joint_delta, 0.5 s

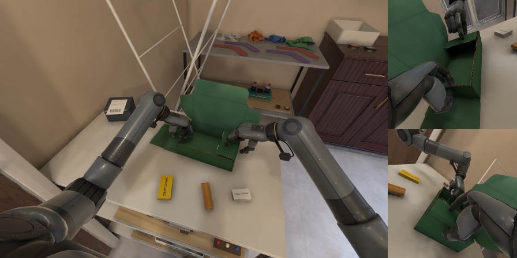R joints 32 28 -27 97 80 -66 -44, 569 -3 881, 6 34 -94, 13 93 35, 30, tips 17 13 123, 26 76 124, 6 44 75, -13 40 67. L joints 24 28 -5 91 65 -85 -38, 586 212 835, -9 -14 -99, -53 85 -7, 0, tips 12 -39 106, 24 -50 108, 6 -45 63, -14 -43 55. Torso joints 626. Base. Head 17 45. Camera 124 23 1384, 68 21 -70, 29 -96 0

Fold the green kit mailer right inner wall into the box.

R530499463484457483538491t500509500i500497500m500500500r500500500 L507498495475502499495500t510481489i499517486m500500501r500500501 B500500500
